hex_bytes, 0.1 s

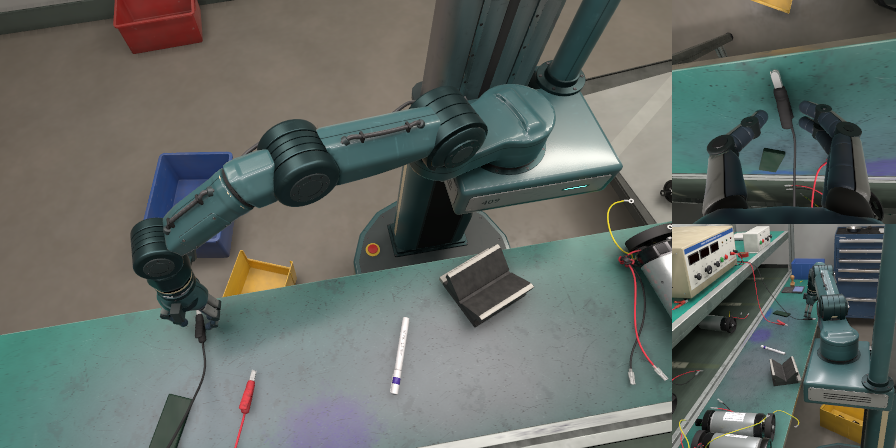R -287 763 209, -6 98 -18, 100 7 6, 31, tips 0 -24 123, 10 22 123, -10 22 123. Camera 799, -4 89 46, 100 5 0

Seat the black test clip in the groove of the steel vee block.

8107FC842800800800B51800800800800800800800800800
